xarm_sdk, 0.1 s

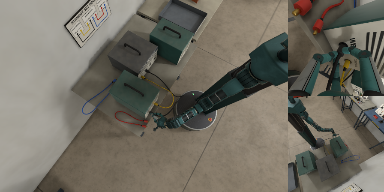R 592 -114 859, 26 -81 -53, -52 -58 63, 11, tips 0 -4 152, 24 14 151, -9 5 153. Base. Camera 729 38 2102, -11 -27 -96, -89 46 -3
arm.set_servo_cartesian([592.3, -114.3, 858.7, 130.2, -34.7, -8.1])
arm.set_gripper_position(65)
arm.move_thumb(0.0, -3.5, 151.6)
arm.move_index(24.1, 13.9, 151.4)
arm.move_middle(-9.1, 5.3, 153.2)
base.move(0.0, 0.0, 0.0)

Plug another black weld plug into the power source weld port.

arm.set_servo_cartesian([594.3, -124.3, 857.6, 130.7, -34.4, -8.6])
arm.set_gripper_position(0)
arm.move_thumb(0.0, 9.7, 143.9)
arm.move_index(3.7, 2.3, 143.5)
arm.move_middle(11.4, -6.9, 140.1)
base.move(0.3, 0.0, -0.1)
